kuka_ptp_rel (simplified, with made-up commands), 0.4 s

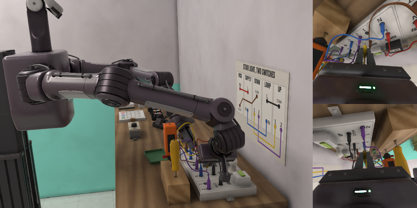R joints 95 38 -128 42 -57 77 17, 598 -303 113, -7 75 -66, -100 -4 6, 10. L joints 84 10 -90 77 -53 -16 107, 590 -132 113, 38 -43 -82, 70 71 -5, 10. Torso joints 695. Base. Camera 338 -1224 546, 11 97 -23, 99 -12 -5

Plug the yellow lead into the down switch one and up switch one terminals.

R: PTP_REL {A1 -6.06, A2 2.21, A3 8.12, A4 0.74, A5 -0.16, A6 -6.98, A7 -3.59}
R: GRIP(0.3)
L: PTP_REL {A1 -3.05, A2 0.20, A3 -3.41, A4 0.43, A5 6.86, A6 -4.04, A7 -3.24}
L: GRIP(0.5)
SET_torso({t1 -1.3})
